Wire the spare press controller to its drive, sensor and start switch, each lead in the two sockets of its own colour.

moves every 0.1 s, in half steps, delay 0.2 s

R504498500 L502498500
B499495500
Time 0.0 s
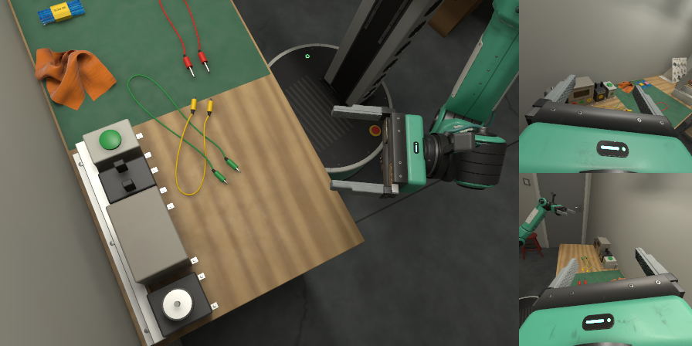C571 R456623455510508401408462487110e514676543 L540638305400507507507503600110e636704347

B496482500
L502498504 B493467500
B490456500
B489454500
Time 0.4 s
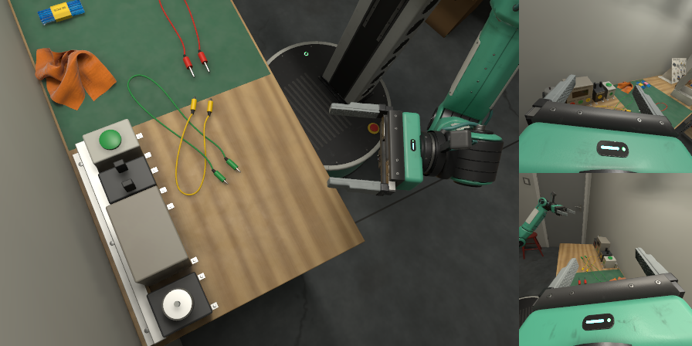C571 R454622459510509401408462487110e511676550 L538638310400506507507502600110e633704354

B491459500
B494472500
hold
R509494487
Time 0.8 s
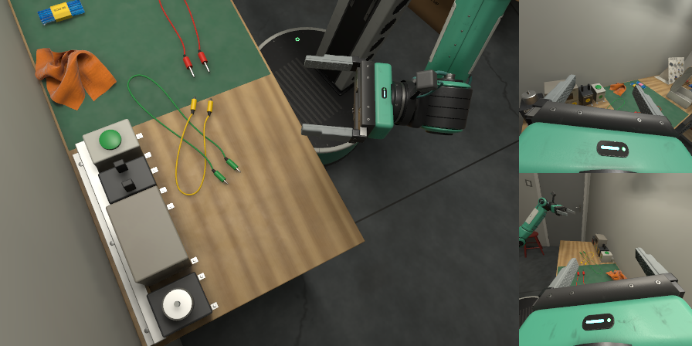C571 R445623478510508401408462487110e504676563 L529637328401507507507503600110e626704367

hold
hold
hold
hold
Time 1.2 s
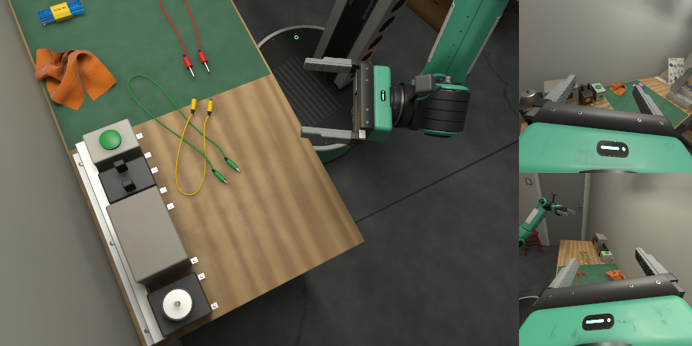C571 R446622476510509401408462487110e503676565 L530638326400507507507502600110e625704369

hold
L504500498
hold
hold
